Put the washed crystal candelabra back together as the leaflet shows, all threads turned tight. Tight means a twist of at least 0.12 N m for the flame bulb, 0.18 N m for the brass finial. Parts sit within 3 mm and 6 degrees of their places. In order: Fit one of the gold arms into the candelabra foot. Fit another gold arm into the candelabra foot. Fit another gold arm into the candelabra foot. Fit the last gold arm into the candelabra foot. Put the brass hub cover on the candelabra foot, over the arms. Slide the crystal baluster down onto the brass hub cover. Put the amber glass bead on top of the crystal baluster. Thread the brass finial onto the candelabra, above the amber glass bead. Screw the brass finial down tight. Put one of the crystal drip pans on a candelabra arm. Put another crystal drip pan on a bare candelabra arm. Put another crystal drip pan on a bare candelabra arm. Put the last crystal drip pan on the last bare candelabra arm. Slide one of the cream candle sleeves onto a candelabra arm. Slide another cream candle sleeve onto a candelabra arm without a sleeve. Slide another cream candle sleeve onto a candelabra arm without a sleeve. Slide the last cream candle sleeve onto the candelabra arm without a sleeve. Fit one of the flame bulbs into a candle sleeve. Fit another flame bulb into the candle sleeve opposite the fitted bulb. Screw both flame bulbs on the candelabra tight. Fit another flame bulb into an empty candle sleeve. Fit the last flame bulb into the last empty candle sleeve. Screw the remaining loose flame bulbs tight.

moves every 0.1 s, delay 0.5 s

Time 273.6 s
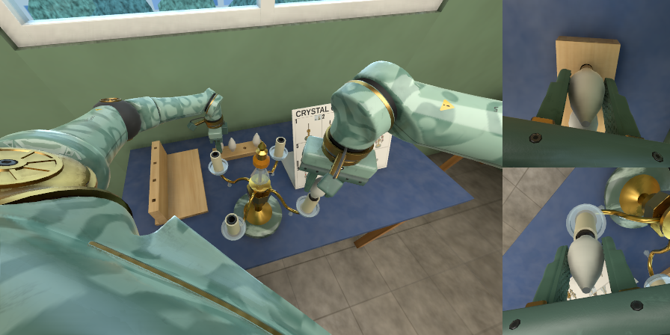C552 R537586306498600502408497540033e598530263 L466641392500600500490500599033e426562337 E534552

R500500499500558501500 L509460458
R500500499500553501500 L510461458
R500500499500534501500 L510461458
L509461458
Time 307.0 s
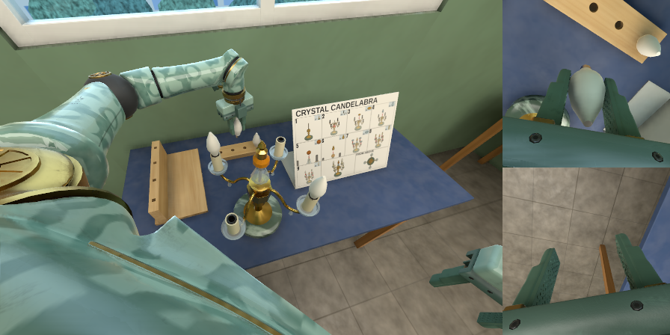C552 R590595258500600500436500577060e630536197 L488609382500600501578499562033e429550341 E534552

hold
hold
hold
B500499503
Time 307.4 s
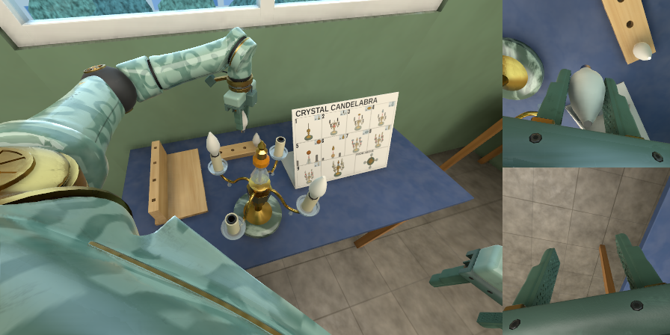C552 R590596258500600500436500577060e630536197 L493596375501600501538499592033e429548342 E534552

B500497508
B500494515
B500491522
B500488528
B501486534
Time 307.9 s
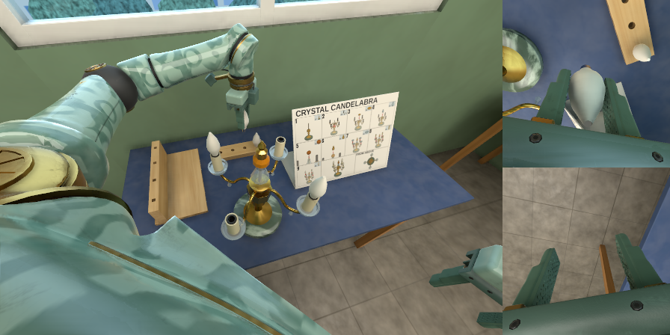C552 R590595258500600500436500577060e630536197 L494595374500600500534500594033e430548342 E534552

B501484540
B501481546
B501479551
B501477556
